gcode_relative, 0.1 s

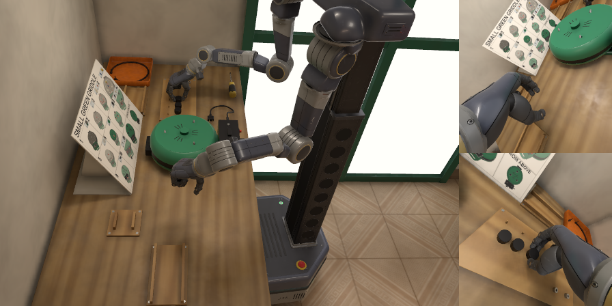R 437 -348 26, 0 0 -100, 99 -11 0, 21, tips 15 28 124, 24 64 126, 6 64 125, -10 40 62, -21 40 56. L 456 278 163, 0 0 -100, -72 70 0, 41, tips 15 -19 125, 24 -74 125, 6 -75 125, -10 -40 66, -21 -39 59. Base. Camera 544 1090 1092, -17 -70 -69, -98 17 8

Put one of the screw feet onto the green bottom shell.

T1 G91 G1 X0.0 Y0.0 Z7.0 A0.0 B0.0 C0.0 S5.7
T1 M100 (ring) 0.0 0.0 -1.3
T2 G91 G1 X0.0 Y0.0 Z0.0 A0.0 B0.0 C0.0 S41.1
